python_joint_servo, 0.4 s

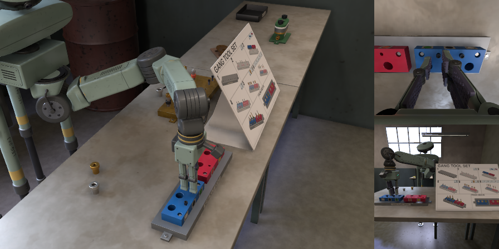R joints -31 110 84 82 71 98 -54, 772 -123 81, 0 0 -100, 0 -100 0, 20. Torso joints 570. Base. Camera 1067 -794 767, -34 75 -56, 91 41 -1
arm.servo_j([-0.536, 1.916, 1.465, 1.430, 1.244, 1.717, -0.935])
arm.gripper.move(0.020)
torso.move(0.570)
base.move(0.000, 0.000, 0.000)

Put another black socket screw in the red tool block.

arm.servo_j([-0.796, 1.933, 1.359, 1.682, 1.180, 1.725, -1.105])
arm.gripper.move(0.024)
